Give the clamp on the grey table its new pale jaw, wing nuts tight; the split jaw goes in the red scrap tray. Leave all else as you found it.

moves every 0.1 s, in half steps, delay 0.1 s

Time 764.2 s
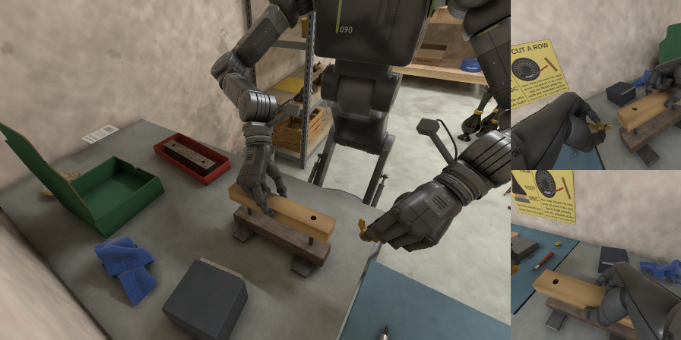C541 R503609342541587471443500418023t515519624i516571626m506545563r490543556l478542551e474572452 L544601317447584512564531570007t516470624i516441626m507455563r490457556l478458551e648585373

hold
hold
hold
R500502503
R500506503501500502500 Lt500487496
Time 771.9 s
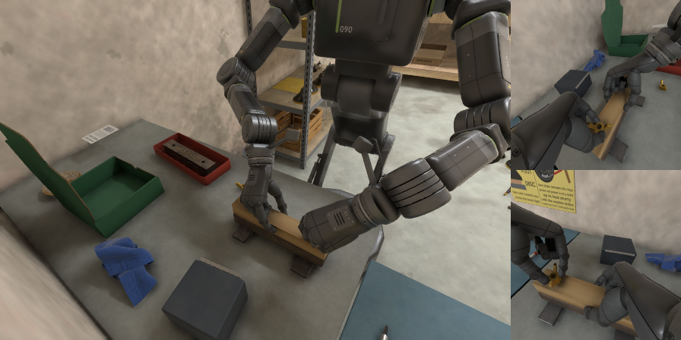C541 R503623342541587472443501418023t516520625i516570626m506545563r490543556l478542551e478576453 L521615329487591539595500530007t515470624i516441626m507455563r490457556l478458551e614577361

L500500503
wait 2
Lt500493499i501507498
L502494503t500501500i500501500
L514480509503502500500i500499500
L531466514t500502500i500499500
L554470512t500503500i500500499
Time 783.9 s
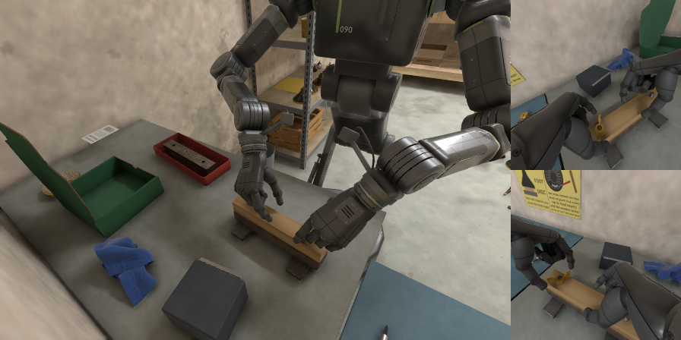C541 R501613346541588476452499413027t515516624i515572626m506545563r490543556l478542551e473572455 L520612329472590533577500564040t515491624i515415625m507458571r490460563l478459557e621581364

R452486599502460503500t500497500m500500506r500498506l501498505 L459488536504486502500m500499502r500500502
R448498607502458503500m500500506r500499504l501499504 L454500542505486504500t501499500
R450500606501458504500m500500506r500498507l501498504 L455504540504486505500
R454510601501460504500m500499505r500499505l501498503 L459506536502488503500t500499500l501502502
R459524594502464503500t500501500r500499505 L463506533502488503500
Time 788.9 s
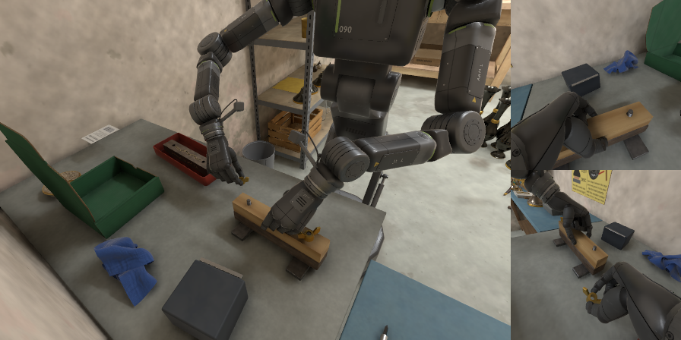C541 R477624382541591493484500401008t515528624i516558626m506544566r491540559l479539554e459563484 L500622344461587531563500578024t515482624i515431625m507456565r490460558l479460553e608590375

R495460431500540500500t502516496i503485494r499501498 Lt501483497m500499498r499499499l500499499
R509460436500540500500t502516495i503484493m500501498r499501499l500501499
R524462442498538501500i502484494l500501499
R533464447498536501500m500501499r500502499 Lr500498499l500499499
R535468453498534501500 L504506502
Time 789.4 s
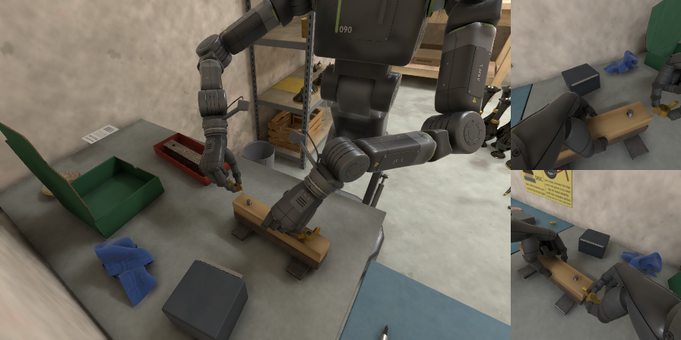C541 R478616367537591481455500411008t516528624i516557625m507545563r490541557l478541552e460564476 L500622344461587531563500578024t515483624i515431625m507455563r490459557l478459552e608590375

R535474461500530500500
R531482469500526500500
R523492477500522500500
R515502486500518500500 L503508500
R508508494500514500500
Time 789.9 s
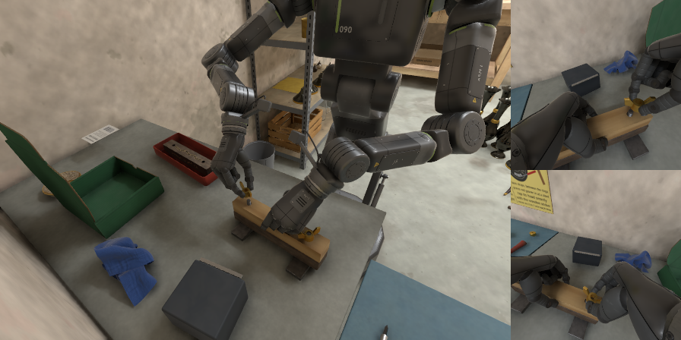C541 R485610357531591472434500425008t516529624i516558626m507545563r490543556l478541551e466569466 L500622344461587531563501578024t515483624i515431625m507455563r490457556l478458551e608590375

R504510499501512502500
R503508500
hold
hold
hold
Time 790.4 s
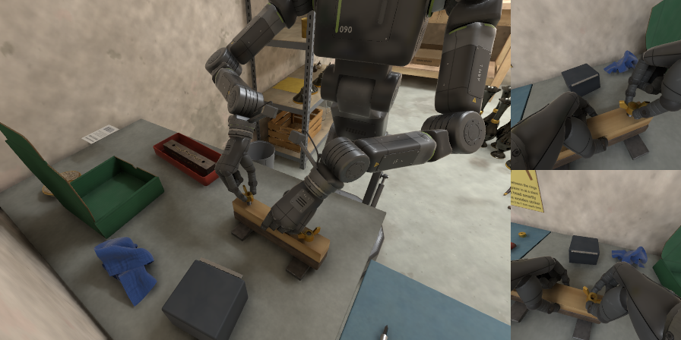C541 R486612356528591470428500430008t516529624i516558626m507545563r490543556l478541551e468571464 L500622344461587531563501578024t515483624i515431625m507455563r490457556l478458551e608590375

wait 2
R500500500500502500500
R499502498
R499508498
R502510499
R503514500
R503514500
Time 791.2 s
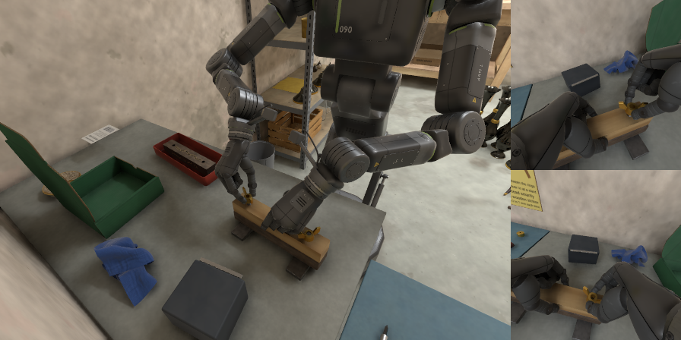C541 R486614356528591470428500431008t516529624i516558626m507545563r490543556l478541551e469572464 L500622344461587531563501578024t515483624i515431625m507455563r490457556l478458551e608590375

hold
hold
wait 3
R501500502502500499500t500508498i501492497
R504496502t500499500i500499500
R516480511499500498500i500501500
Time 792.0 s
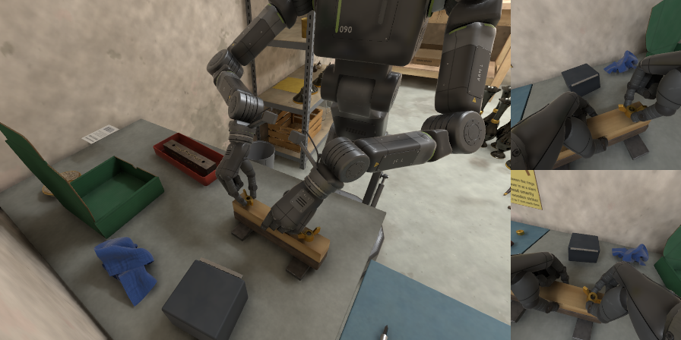C541 R486616356529591470428500431008t516529624i516559626m507545563r490543556l478541551e469573464 L500622344461587531563501578024t515483624i515431625m507455563r490457556l478458551e608590375

R530464520t500498500i500501500e490492513
R550468532t500497500i500499499e494498515
R561486537t500496500i500500499m500500501e501508514
R549508525t500491500i500510499m500498503r500499502l500499501 L504510502
R531522504t500487500i500516500m500499503r500498506l501498505
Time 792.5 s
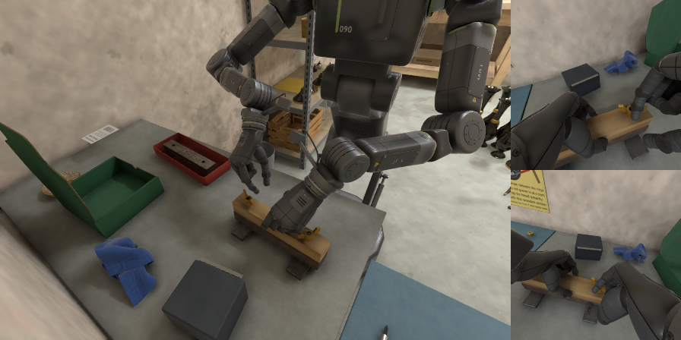C541 R495611362529591469428500431013t516525624i515562626m507545563r490543556l478541551e468573467 L500622344461587531563501578024t515483624i515431625m507455563r490457556l478458551e608590375

R517518489t499486500i499517500m500499507r500500505l500499504
R510506480t499492500m500500506r500499503l500499503
R497498472t500498500i500505500m500500506r500500502l500500502
R483498471t500501500m500500504r500500502
R464498479m500500503r500500502
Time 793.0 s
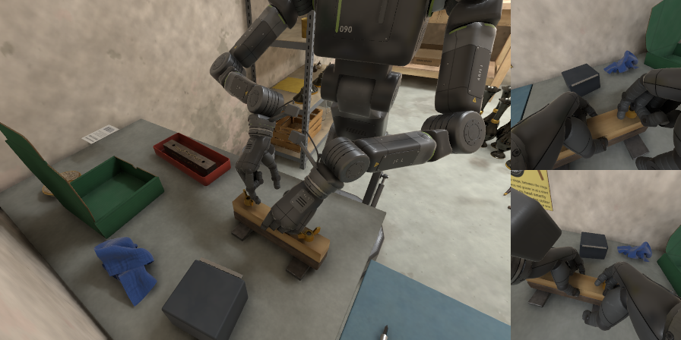C541 R498614358529591470428500431034t515512624i515579626m507544572r490541562l478539556e471575464 L500622344461587531563501578024t515483624i515431625m507455563r490457556l478458551e608590375

R454500492r500500502l501500502
R453500514r500500502 Lt499483497
R460500530i499503499r500500502e475486537 L504512502
R476500544500494500500l500500502
R493500550500488500500i499502499r500499501
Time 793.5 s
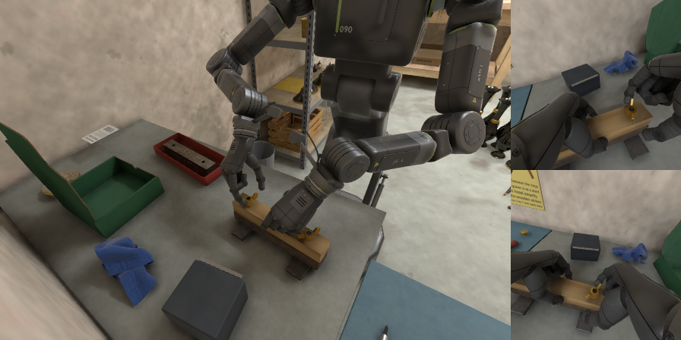C541 R487614361530591470429500430034t515513624i515581625m507544574r490541565l479539559e467572469 L500622344461587531563501578024t515483624i515431625m507455563r490457556l478458551e608590375

R512498549501486502500
R529500541502484503500i499498500
R543500523502482503500
R548498504502480503500i500495501
R542498483501482502500i501494501
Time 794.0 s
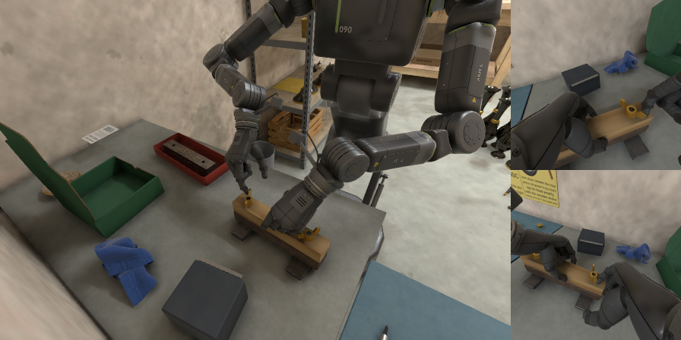C541 R493615369531592475438499421036t515513624i514584625m507544574r490540566l479539560e464571475 L500622344461587530563501578024t515483624i515431625m507455563r490457556l478458551e608590375

R532496466501482502500
R514498456501482502500i502497500 L503514500
R496498452502482503500
R474500459502482503500
R459500469502482503500i500502500
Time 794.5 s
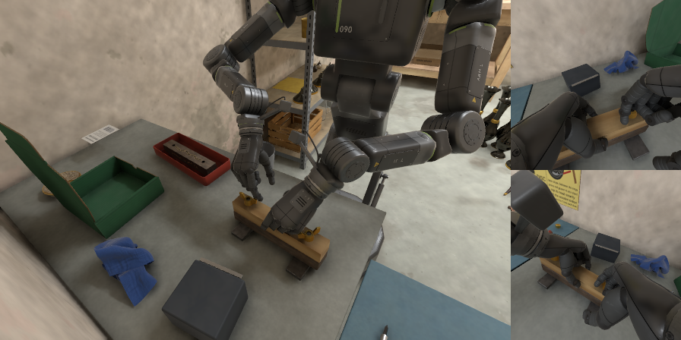C541 R497614360533593481452500413032t515513624i515576625m507544574r490540566l479539560e466570467 L500622344461587530563501578024t515483624i515431625m507455563r490457556l478458551e608590375

R448500487501482502500i500504500e484468495
R445500504501482502500 L504514502
R451500525500484503500i499505500
R463500541501482504500
R482500549502482503500i499502500
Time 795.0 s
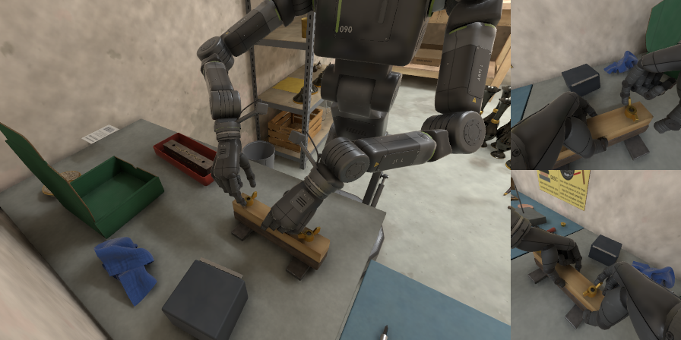C541 R485615361533593487466499406034t515513624i516581625m507544574r490540566l479539560e462563466 L500623344461587530563501578024t515483624i515432625m507455563r490457556l478458551e608590375

R502500552502482503500i499499500
R523500543501482502500 L506516501
R537500529501482502500i500495500
R546498508500482503500i500494500
R544498489501482504500i501494500
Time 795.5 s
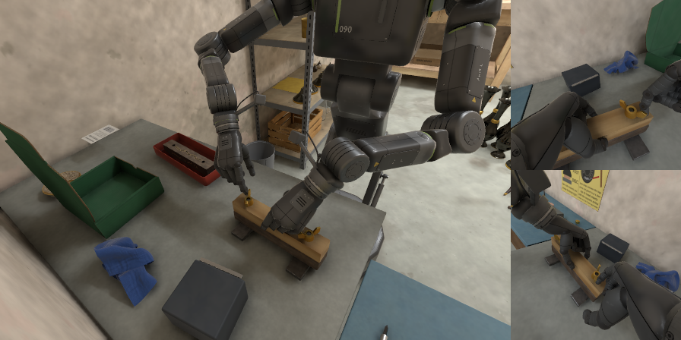C541 R489615371532594494483499402035t515513624i514582625m507544574r490540566l479539560e459561474 L500623344461587530563501578024t515483624i515432625m507455563r490457556l478458551e608590375

R536498468501482504500
R522498456501482502500
R502500450501482502500
R481500452501482504500 L504518502
R464500462501482504500i501503501e510488460
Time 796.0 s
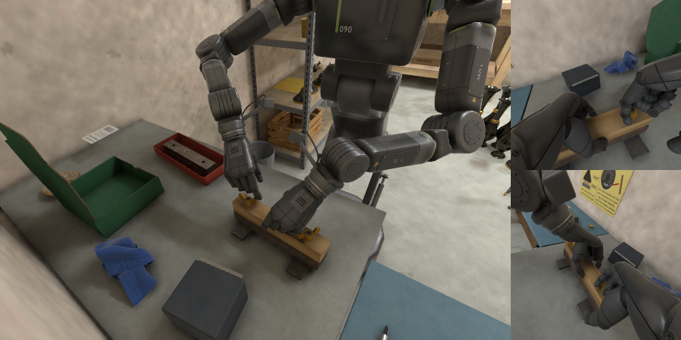C541 R492615361530595499499500400032t515513624i515576625m507544574r490540566l479539560e463561462 L500623344461587530563501578024t515483624i515432625m507455563r490457556l478458551e608590375

R452500476500482503500i500504501e507488472
R446500496500482503500
R448498514498482504500i499503500
R460500533498482504500
R474500545500484503500i499500499
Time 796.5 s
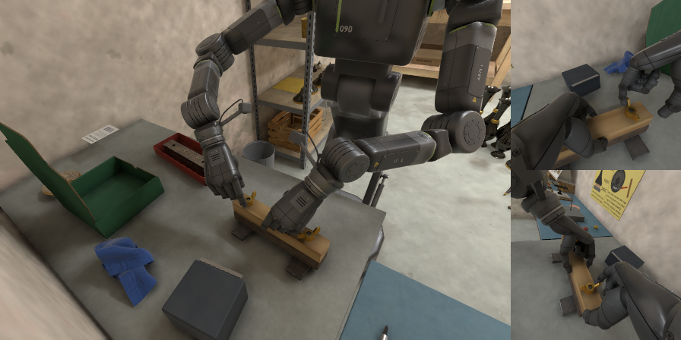C541 R481615362527596503515499401035t515513624i516583626m507544574r490540566l479539560e463559460 L500623344461587530563502578024t515483624i515432625m507455563r490457556l478458551e608590375

R496500548500484503500
R514500545501482504500i499496499
R533500530501482504500i500495500
R545500513500482503500i501495500
R547500492500480503500i501495500 L504520502
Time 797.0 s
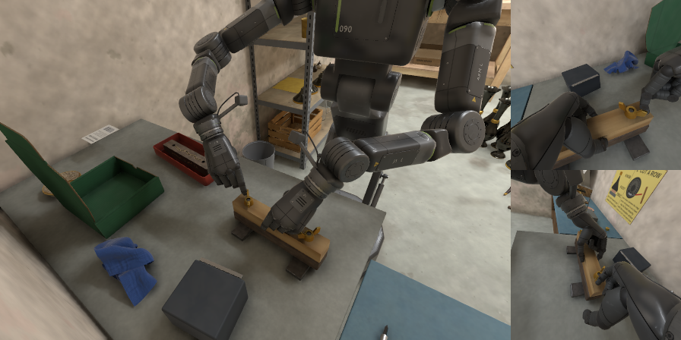C541 R483615370524597506528500404034t515513624i514582625m507544574r490540566l479539560e461560466 L500623344461587530563501578024t515483624i515432625m507455563r490457556l478458551e608590375

R542498473500480503500
R527498457500482503500i501499500 Li503514497
R508500448500482503500i501502500
R487500450500482503500
R470500457500482503500i500505501 L504520502
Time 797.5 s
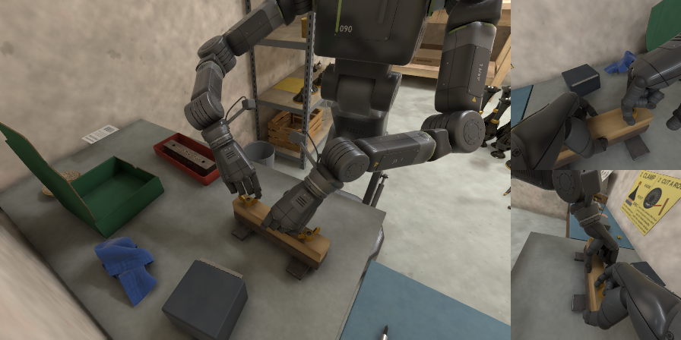C541 R489615361520597510545500411032t515513624i516576625m507544574r490540566l479539560e467560453 L500623343461587530563502578025t515483624i516432625m507455563r490457556l478458551e608590375

R465498474498486501500
R469500489498490501500i500505500
R480500497
Ri499502500
Ri498500500
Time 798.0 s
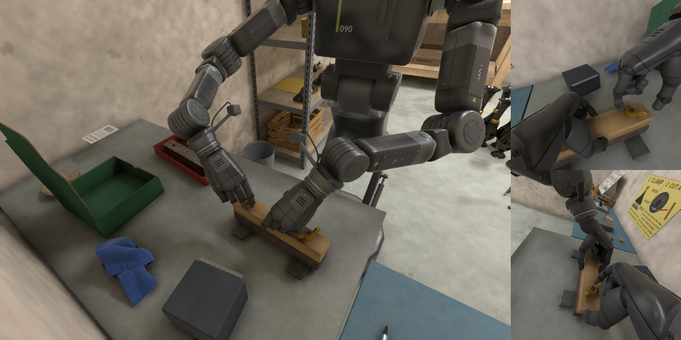C541 R483615358519598511552499415035t515513624i517582625m507544574r490540566l479539560e470559447 L500623343461587530563502578025t515483624i516432625m507455563r490457556l478458551e608590375

hold
Ri497498500
R494498499
R504498502t500506500i498501499e490494507
R519496508t500511500i499501499
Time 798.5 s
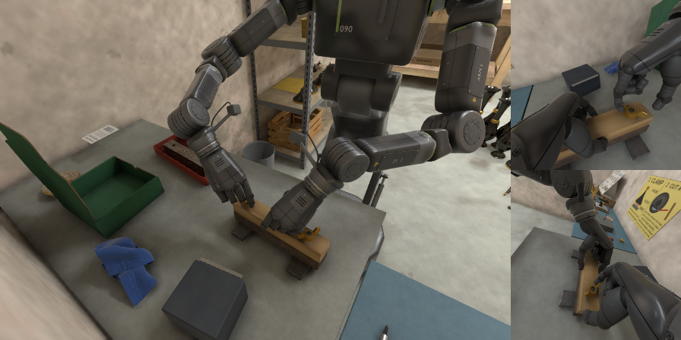C541 R484615358518598511552499415034t515514624i515582626m507544574r490540566l479539560e469559448 L500623343461587530563502578025t515483624i516432625m507455563r490457556l478458551e608590375

R523486507500498500500t500511500i500501500
R518470501500488500500t500499500i500498500 Lt501482497i501515496
R506470491500482500500t500501500i501491500m500500499r500500499l500500499
R501486482500476500500i500498500m499500500r500500501
R501508482500478500500t500503500i500495500
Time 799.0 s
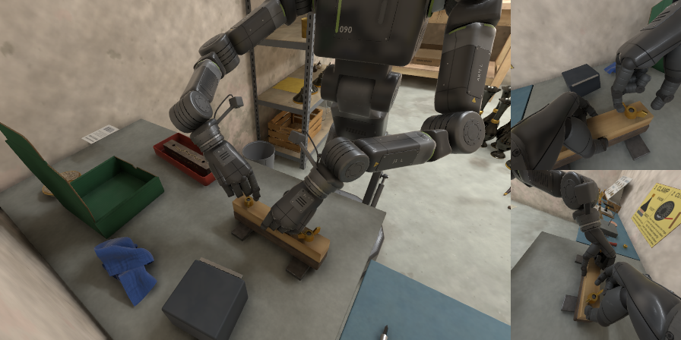C541 R486611358517598512561499421024t515521624i515578625m506544573r490540565l478539559e470556444 L500623343461587530563502578025t515483624i516432625m507455563r490457556l478458551e608590375

R503526488500482500500t500503500i500492500m500500501r500500501
R501528494502496499500t500503500i500488500l500500501
R502518499503516498500t500503500i500495500
R497506500505530496500t500503500i500495500
R498500501504536495500t500505499i500495499m500500499r500500499l501500499
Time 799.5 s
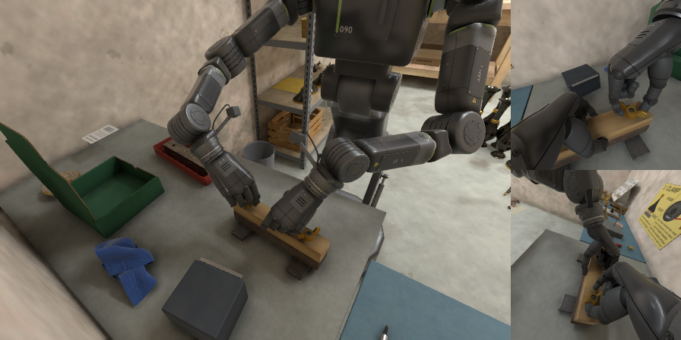C541 R487615356519597514559500419016t515525624i515570625m506543574r490540566l478539560e473558442 L500623343461587530563502578025t515483624i516432625m507455563r490457556l478458551e608590375

R497498500502536493500t500501500i500498500m499500500l501500500
R500500500504534492500t500504499i500497499l501500499
R500500500504534492500t501510498i501492498m500500498r500500498l500500498e482500529
R503498500502534493500t502515496i502487496m500500497r500500497
R501498502502534493500t503513497i501490497l500500497
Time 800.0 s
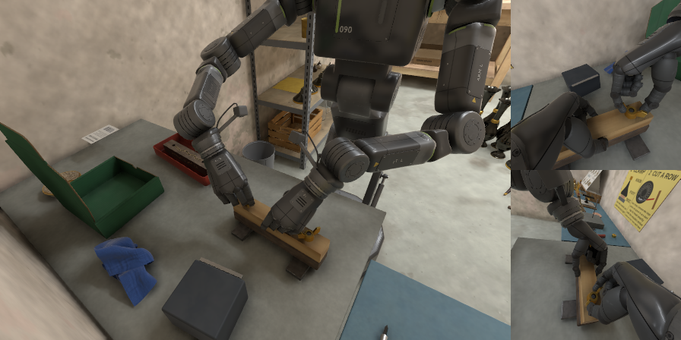C541 R486615356528596510535500406010t512528624i516564624m506543573r490540565l479539558e469560448 L500623343461587530563502578025t515483624i516432625m507455563r490457556l478458551e608590375

R500500500501536492500t504508499i500494499m500500497r500500497
R500500500501536492500t505503500i500500501m500500497r500500497l501501498
R500502500501536492500i499501501m500500497l501501498 Lt500482497
R500502500501534492500t506501500i499502501m500500497r500501497l500501498
R500502500501536492500t506500500i499503500m500501498r500501498
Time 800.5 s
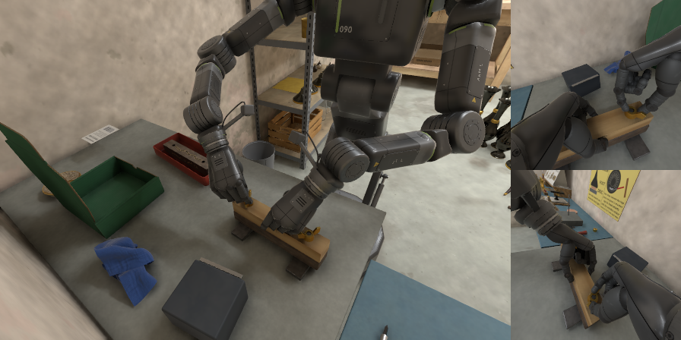C541 R487615356536593501505499400005t509531623i517559624m506543568r490540561l479540555e465560456 L500623343461587530563502578025t515483624i515432625m507455563r490457556l478458551e608590375

R498502501501536494500t507499501i499504501m500501500r499501500
R498504501500536493500t507499501m500500502l500499501
R498504501500536493500i498505501m500500503r500500502l500499502e492498519
R498504501501538494500t508498501r500500503
R498504501502538496500m500500502l501500502
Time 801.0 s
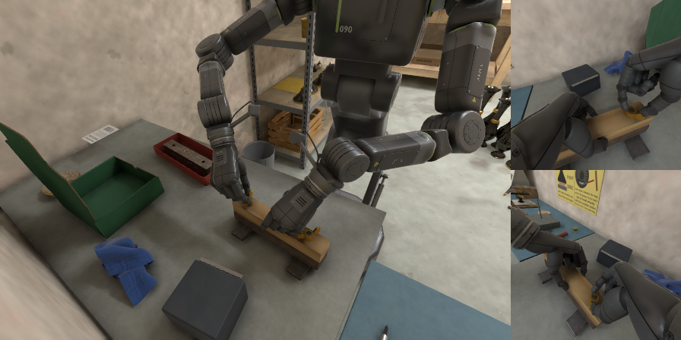C541 R487615356540591488473499404006t505531623i517561624m506544569r490541561l478540556e462560462 L500623343461587530563502578025t515483624i515432625m507455563r490457556l478458551e608590375

R498504501500538497500m500500502r500500502l501500502 Lt499483497i502516496
R496504501500530497500i498505501
R496504501500518500500m500500502r500500501
Rl500500501
Rr500500501
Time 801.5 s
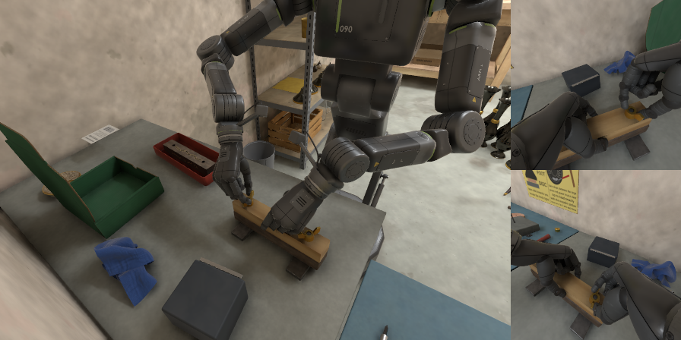C541 R487615356538591480456499410006t503532622i518561624m506544572r490541564l479540558e463562464 L500623343461587530563502578025t515483624i516432625m507455563r490457556l478458551e608590375

hold
R499500498500500500500
hold
hold
hold
R496504498502492499500 L504510502t499485498i502513497
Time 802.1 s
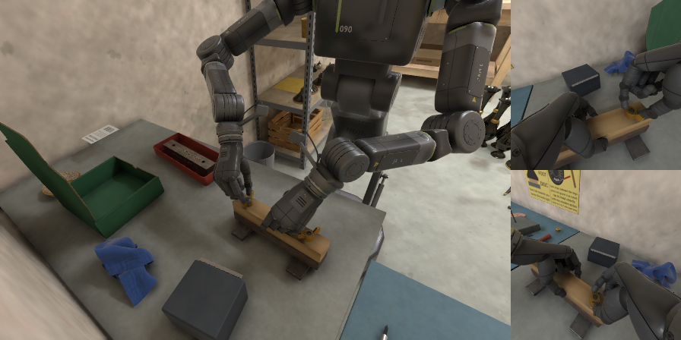C541 R487615356538591481457498410006t503532622i517561624m506544572r490541564l479540558e463562464 L500623343461587530563502578025t515483624i516432625m507455563r490457556l478458551e608590375

R494504499503478498500t511492503i498509501m500500501 L504496502t499494499i500506499
R493500498503472500500t509483503i497519502r500500501l500500501 L504476502t500501500i500501500
R497490500502474503500t508476502i498527501m500500502 L504452502t500502500i500500499
R496470505500486503500t508477501i498526501r500500502 L505430504t501503500i501500499
R498450517496502501500t506483499i499516498 L509422508t501503500i501498500
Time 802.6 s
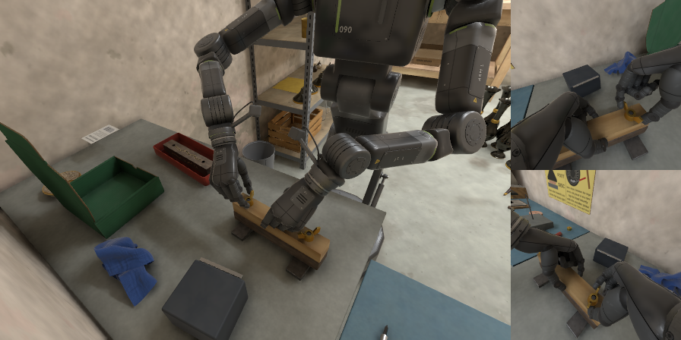C541 R486614356540591490475500403034t512514625i515581626m506544574r490541565l478540559e461558462 L500617343461587531562500578026t515484624i515431625m507455563r490457556l478458551e608589373

R488444537491514502500t503493499i500505499 L513424510t501506500i500489501m500501505r500501502l500501501
R480448553490518500500t501499500 L514432512t500511500i499484500m500501506r500502506l501503503
R476454558490518500500e476480571 L513442510t500511500i499484500m500499507r500501504l501502506
R478460554493518500500i500499501 L512452509t500507500m500500506r500501503l501501504
R484466545493514500500 L510462507t500501500i500495500m500500505r500502504l500500502
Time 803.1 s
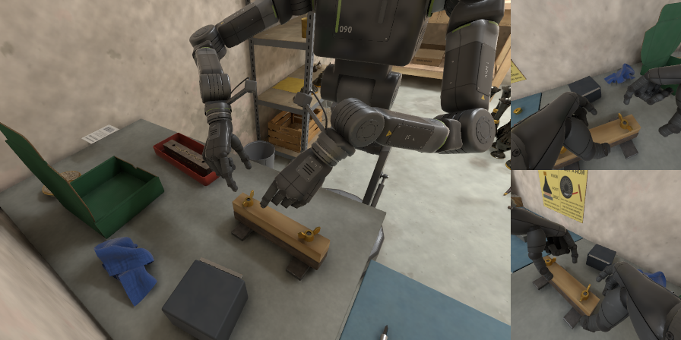C541 R482602365537590479465493407048t516504624i515590625m506544574r490541566l478540559e457555475 L503601346461587531562500578043t515494624i515416625m507456568r490459560l478460554e609586370

R488472540494512499500 L509472506t500499500l500500502
R489476531496510501500 L507482502m499500502
R493482523497508500500 Lr500500502
R497488512 Ll500500502
hold
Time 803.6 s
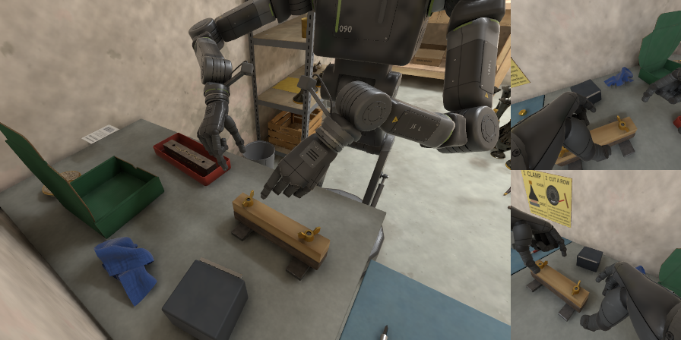C541 R478596374535589471455489411047t515504625i515589626m506544574r490541566l478540559e454552486 L504595347461587531563500578047t515496624i515411625m506456574r490461564l478460557e609585369

Lr500499501
R503500500
Ll501501501
hold
hold
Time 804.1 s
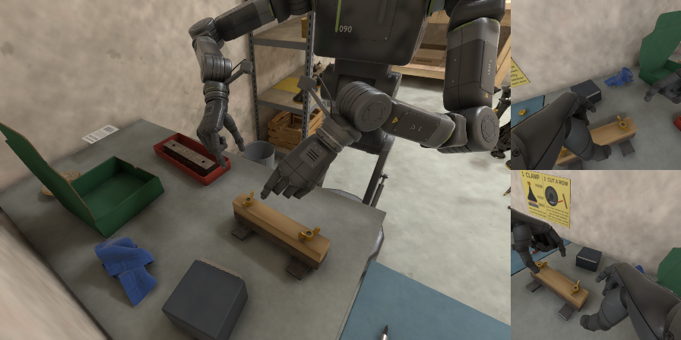C541 R478596374535589471455489412047t515504625i515589626m506544574r490541566l478540559e454552487 L504595347461587531563500578047t515496624i515411625m506456574r490460566l479461560e609585369

hold
hold
hold
hold
hold
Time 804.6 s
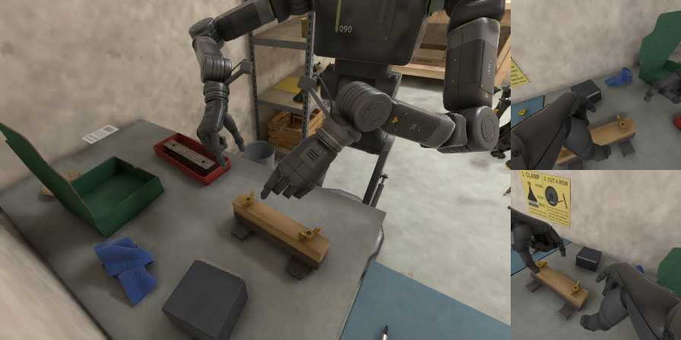C541 R478596374535589471455489412047t515504625i515589626m506544574r490541566l478540559e454552487 L504596347461587531563500578047t515496624i515411625m506456574r490460566l479461560e609585369

done
